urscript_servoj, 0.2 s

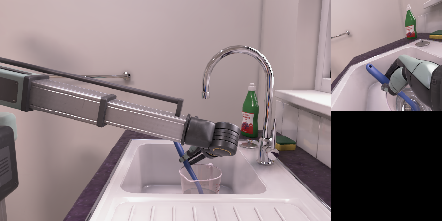R joints 99 78 192 191 55 -106 -50, 114 -666 920, 39 68 -62, 87 -48 2, 18, tips 14 30 124, 18 63 125, 5 62 125, -13 60 121. Torso joints 684. Camera -770 -629 1228, 98 3 -17, 3 -100 0
servoj([1.7213, 1.3629, 0.192, 0.191, 0.9666, -1.8415, -0.8711])
rq_move(207)
set_thumb([0.014, 0.030, 0.124])
set_index([0.018, 0.063, 0.125])
set_middle([0.005, 0.062, 0.125])
set_ring([-0.013, 0.060, 0.121])
set_torso([0.684])

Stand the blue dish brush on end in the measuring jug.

servoj([1.7289, 1.3433, 0.202, 0.201, 0.9951, -1.8762, -0.8414])
rq_move(249)
set_thumb([0.015, 0.067, 0.106])
set_index([0.020, 0.037, 0.114])
set_middle([0.005, 0.053, 0.121])
set_ring([-0.012, 0.056, 0.120])
